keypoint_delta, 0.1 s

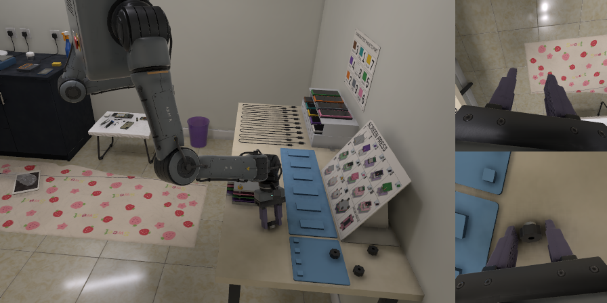R 179 810 877, 12 94 -32, -94 0 -35, 44. L -266 641 1407, 2 100 -1, -93 2 36, 44. Base. Camera 828, 2 52 86, 100 -3 0

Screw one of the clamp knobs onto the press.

R500500500480500493520500507 L500500500
